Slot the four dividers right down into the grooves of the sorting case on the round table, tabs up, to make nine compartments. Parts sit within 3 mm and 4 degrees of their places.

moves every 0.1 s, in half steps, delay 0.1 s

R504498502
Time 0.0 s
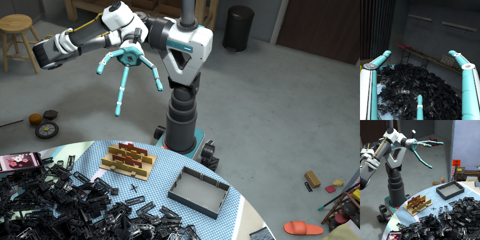C544 R477655432502507400402520499175t500404700i583548700m417548700e397688517

R504498502500500502500t500506500i495497500m505497500
R504500502500498504500t500512500i490494500m510494500
R504508500503492510500t500511500i490494500m510494500
R504516500505484518500t500511500i491495500m509495500
R506530500508474532500t500511500i490495500m510495500
R508542497509466543500t500511500i491495500m509495500
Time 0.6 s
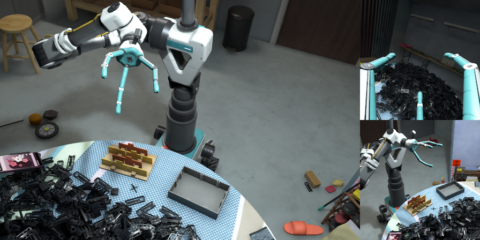C544 R478656432505508400401516496150t500418700i571541700m429541700e396688519

R508552497507458552500t500511500i491495500m509495500
R510558497504452556500t500511500i491494500m509494500
R510562499502450560500t500511500i491494500m509494500
R512566501498448562500t500511500i490494500m510494500
R514572503496450562500t500511500i490495500m510495500
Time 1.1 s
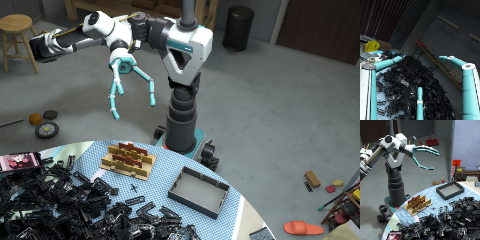C544 R480668432528519406406483469113t500438700i555532700m445532700e388692533

R517576507492452563500t500511500i490495500m510495500
R517582511490454565500t500512500i490494500m510494500
R517586513488456567500t500512500i490494500m510494500
R519592519489460571500t500512500i490494500m510494500
R522598523489464573500t500512500i489494500m511494500
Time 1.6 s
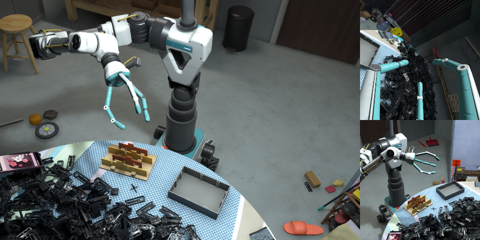C544 R484684434546532417437445445075t500458700i539522700m461522700e384695541

R524602528489468575500t500513500i489494500m511494500
R526604532491470575500t500513500i489494500m511494500
R526604536493472575500t500513500i489494500m511493500
R527604538497474576500t500512500i489493500m511493500e512478467
R527606540499476578500t500506500i490494500m510494500e519470453
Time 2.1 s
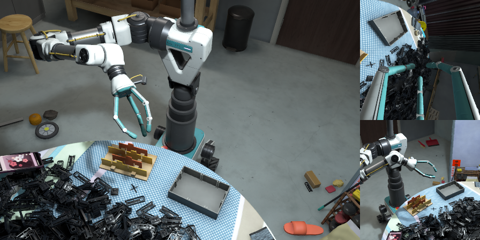C544 R488708440542551425491420441030t500481700i520512700m480511700e386694538

R527606540503478578500t500504500i495497500m505497500
R525604540507480576500t500505498i495497498m505497498
R525600540509480574500t500501500i499499500m501499500
R523588537510482565500t500499500
R520572531510484553500
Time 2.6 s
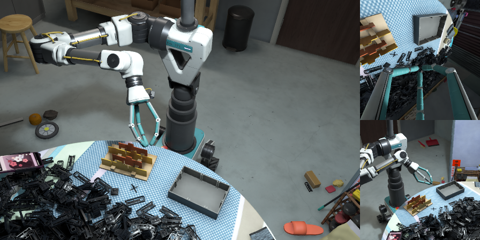C544 R492731449521570432541430441012t500488699i511506699m489506699e394688522

R513550521509488538500
R509532513508492524500
R505516510
R502506506502500506500
hold
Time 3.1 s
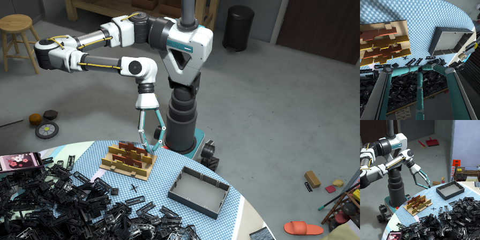C544 R493741452510576436559444442014t500487699i512506700m488506700e399686515

hold
R504498500
hold
hold
R502498502502502500500
R498496504506508502500
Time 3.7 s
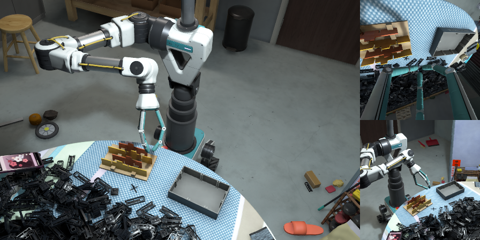C544 R493741453509577436559444441014t500487699i512506700m488506700e399685514

R489496509516522501500
R481494513526536502500
R469498518540552499500
R461504521548564497500
R453516523551570491500
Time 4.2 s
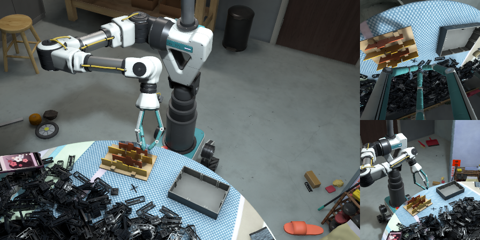C544 R488741455497586449545455423014t500487699i512506700m488506700e403683510

R450526525553574486500
R448536526551574481500
R445542524549572477500
R449546521540564475500
R457542519533554478500
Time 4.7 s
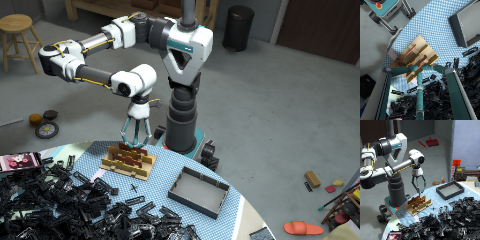C544 R477749463492599486495486401014t500487699i512506700m488506700e404687509

R471534514521538485500
R485524509513522491500
R494514504506510496500
hold
hold
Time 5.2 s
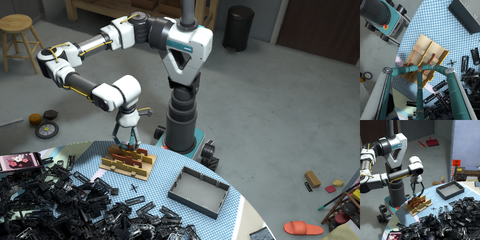C544 R472755466500600500473500404014t500487699i512506700m488506700e400695514

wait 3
R504496502
hold
R506496502
R504496502
hold
hold
R500506502
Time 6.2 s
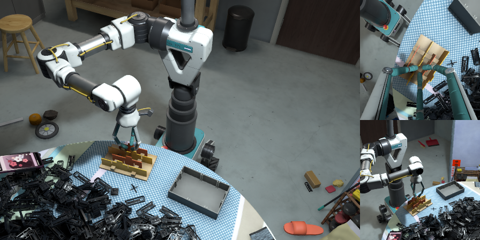C544 R473755466500600500473500404014t500487699i512506700m488506700e400695514

R500516502500502500500
R498532502
R498540502
R500544502
R502540502t500502500i497498500m503499500
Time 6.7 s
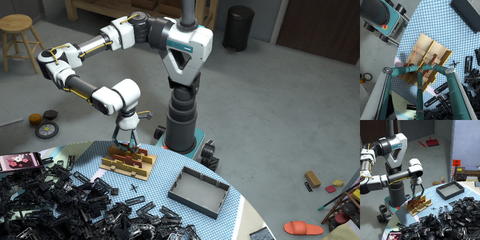C544 R472761466500600500472500404014t500487699i512506700m488506700e399698515

R502530502t500505500i495497500m505497500
R502522502i495497499m505497499
Rt500505500i495497499m505497499
Rt500499500i499500500m505497500
Rt500499500
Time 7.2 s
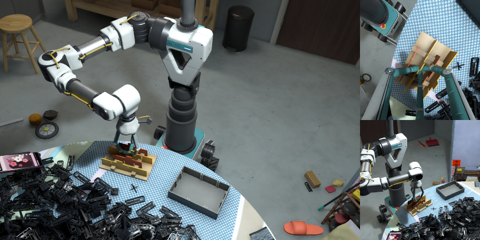C544 R472765466500600500472500404003t500491700i506504699m494504699e399700516

Rt500509497i491494496m508495496
Rt500527489i470483484m528484483
Rt500540479i454474468m544474468
Rt500542476i450471463m548471463
hold
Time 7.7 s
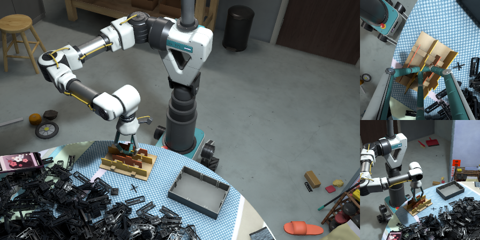C544 R472766466500600500472500404000t500495698i504503698m497503699e399700516

R502492500t500539478
R502484500
R502468500
R504450502
R504436502
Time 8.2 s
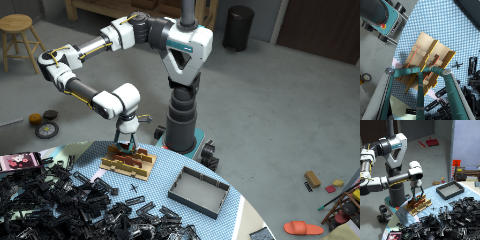C544 R472762466500600500472500404000t500495697i504504698m498504699e399698515

R504426502
R510426497
R519432491500502500500
R541448477498504502500
R568466461498506502500
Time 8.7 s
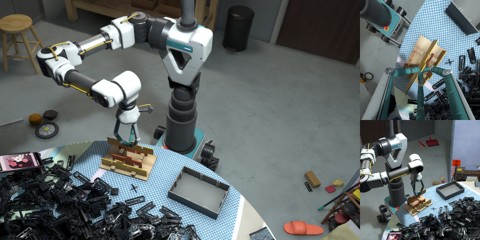C544 R474749465500600500472500404000t500495697i504504698m498504699e400693514

R593482448498506502500
R612492436498508500500e587484418
R622496430496508500500e599486417
R625498427494508500500
R627498427494508502500
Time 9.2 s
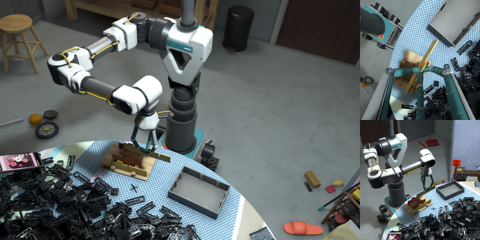C544 R495746452499600499467498406000t500495697i504504698m498504699e419688496

R627498427496510502500
R629500425496510500500
R629502425496510500500
R627508427494508500500
R626514429494508500500
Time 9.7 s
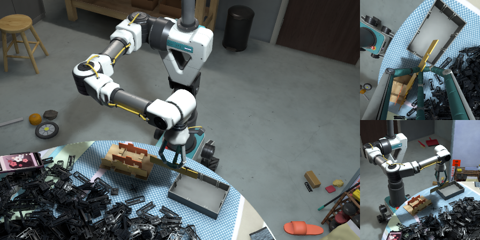C544 R520747437498600497461496408000t500495697i504504698m498504699e446686483

R616520434494508500500
R600522443
R575520457496506500500
R548516473
R527510486
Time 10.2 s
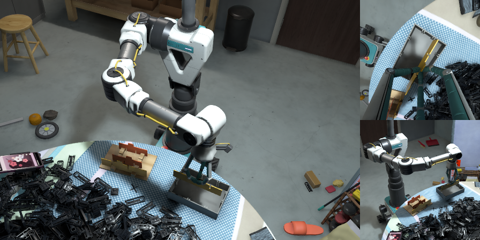C544 R538751426497600495457495410000t500495697i504504698m498504699e465686479

R512506495
R504500500498500500500
hold
hold
R500498502
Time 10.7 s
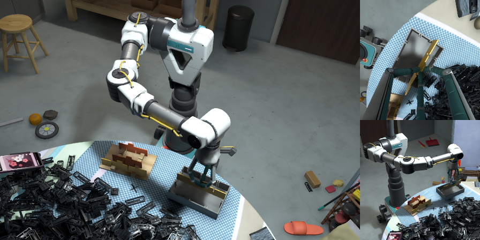C544 R541752425497600494456494410000t500495697i504504698m498504699e469686478

hold
hold
R498498502
hold
R498498502
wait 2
R500502504498502500500
R501504508
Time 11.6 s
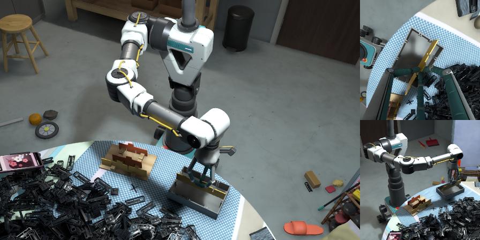C544 R540752425497600494456494410000t500495697i504504698m498504699e468686478

R501508508496502502500
R501510508496502502500
R501514508
R500514506498502500500
R500516504
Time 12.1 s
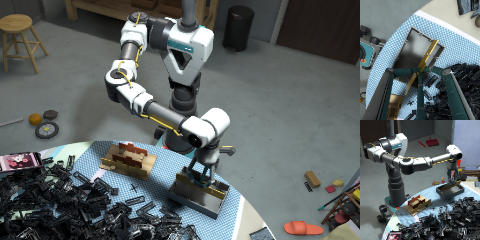C544 R540754426496600492455491411000t500495697i504504698m498504699e467687478

R502514502
R502514502
R502510502
hold
R500502502
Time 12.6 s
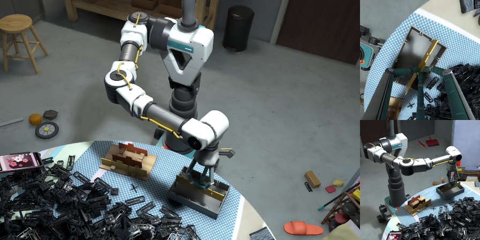C544 R540757426496600492455491411000t500495697i504504698m498504699e467689478

hold
hold
hold
R502500502
R502504502
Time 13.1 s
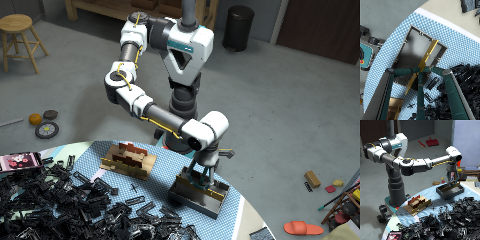C544 R540758426496600492455491411000t500495697i504504698m498504699e467689478

R502510502
R502516502
R500524502
R500528502
R500530500
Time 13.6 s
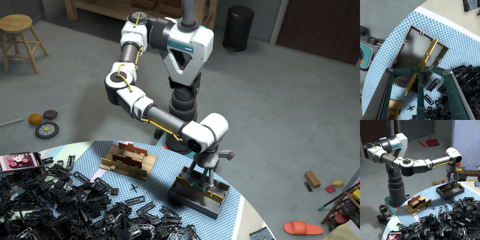C544 R540761426496600492455491411000t500495697i504504698m498504699e467690478

R500530502
R500530502
R502526502
R500522500
R502516500
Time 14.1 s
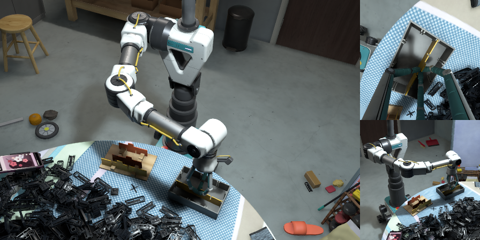C544 R540767426496600492455491411000t500495697i504504698m498504699e467694479

Ri452470464
Rt500538479
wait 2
R500506500t500520491i473483485m526483485
R500502500t500499500i500500501m500500501
Ri501500500m499500500
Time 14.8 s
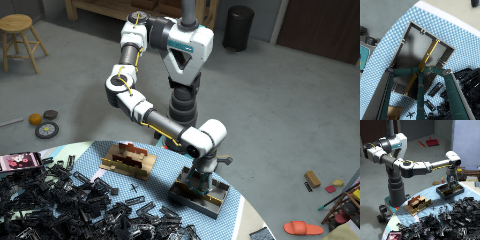C544 R540767426497600492455491411000t500496697i504504698m498504699e467694479

R502498500t500499500i501500500m499500500
R502488502t500499500i501500499m499500499
R502474502t500499499i501501499m499501499
R500456502t500499499
R496442504m499500500
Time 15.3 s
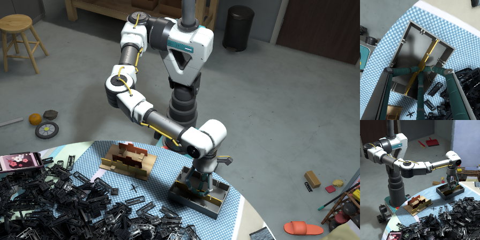C544 R540765426496600492455491411005t500492697i507506699m494506699e467693479

R479434509t500498501i502501500m496501500
R457434517502498500500t500498502i503500501m495501501
R422446527502494500500t500497502i503500501m496500501
R394462537504492498500i502500501
R371478545504490498500e370508531
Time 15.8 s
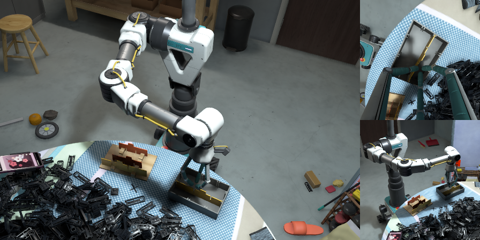C544 R534754428497600492455491411011t500489698i510507699m490507699e460687479

R359488550506490498500t500499501i501500500
R353494552506488500500
R351498552506488500500
R353500552506488500500
R355500552506488500500
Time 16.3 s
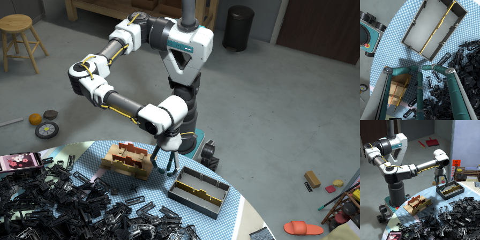C544 R507752437499600494462494408013t500487700i511507699m489507700e432689488

R357504552508490499500
R361506549508490499500
R375510545506490500500
R392512537504492500500
R426512527504494502500
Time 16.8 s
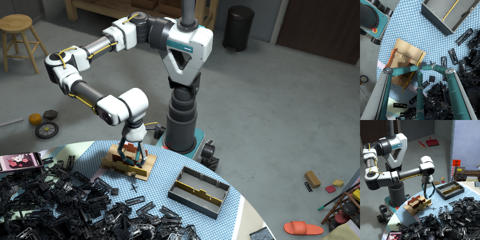C544 R478753447500600498469498405013t500487700i511507699m489507700e409691504

R455508517
R480504507502498502500
hold
R500500502
hold
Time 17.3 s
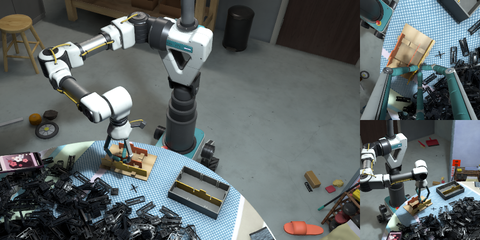C544 R467755451500600500472500404013t500487700i511507699m489507700e402692511

hold
hold
hold
R504496500
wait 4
R504506502
R504516502
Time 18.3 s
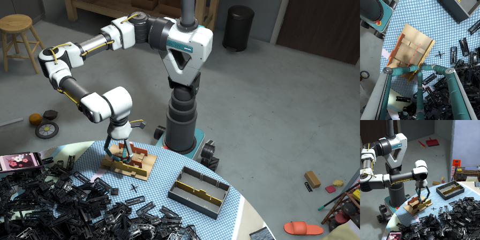C544 R467755451500600500472500404013t500487700i511507699m489507700e403692511

R504532502
R504542500
R504544500
R504542502t500503500i498499500m502498500
R502532502t500505500i496497500m504497500
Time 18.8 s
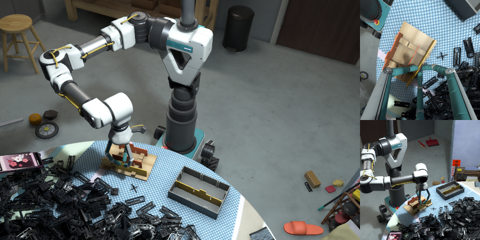C544 R468762451500600500472500404013t500487700i511507699m489506700e403695511

R502522502t500505500m505497500
Rt500505500i496498500m505497500
Rt500500499i499500500m505497500
Rt500509496i491494496m509494495
Rt500525489i471483484m529482483
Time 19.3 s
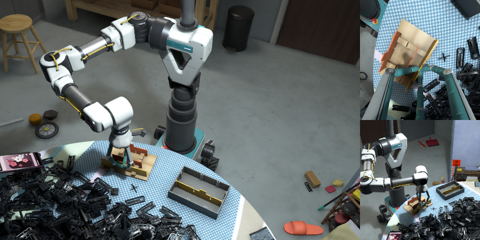C544 R468766451500600500472500404002t500491700i507505700m495504700e403697511

Rt500539480i455474469m544473468
Rt500542477i452471464m548471463
hold
R502498500
Ri453471465
R502492500
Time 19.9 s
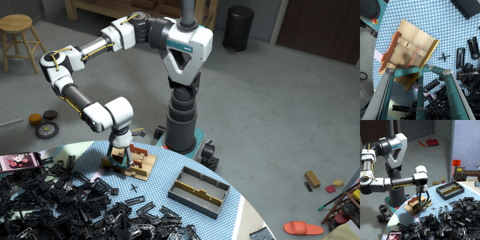C544 R468766451500600500472500404000t500495698i504504698m497504698e403697511

R502482500
R502466502t500539478
R502448502
R502432502
R502422500
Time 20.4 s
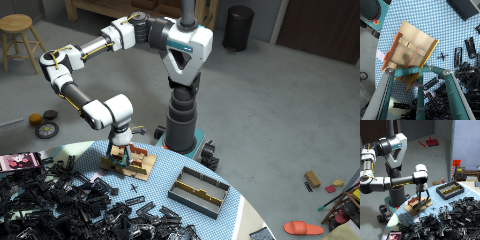C544 R468762451500600500472500404000t500496697i504504698m497504698e403696511

R508424499500508500500
R518434499500518500500
R532450496500534500500
R548470493500552500500
R559484490500570502500
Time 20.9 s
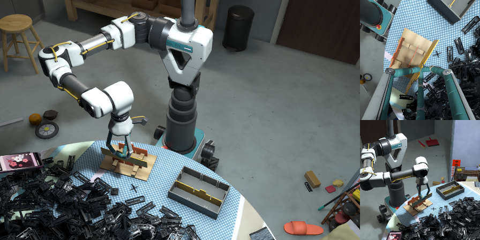C544 R470748450500600500461500408000t500496697i504504698m497504698e405688508

R569494487498582502500
R573496487498588502500
R575498487498590500500
R577498487498592500500
R577498487498592500500
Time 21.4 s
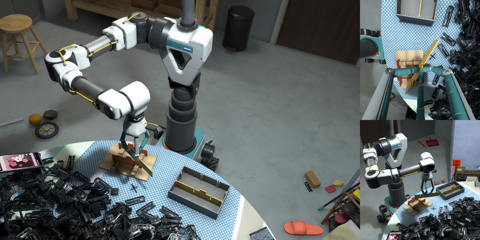C544 R482747448499600499422499438000t500496697i504504698m497504698e413688501

R577498487498592502500
R575498487498592502500
R575498487498592502500
R575498487500592502500
R575498485500592500500
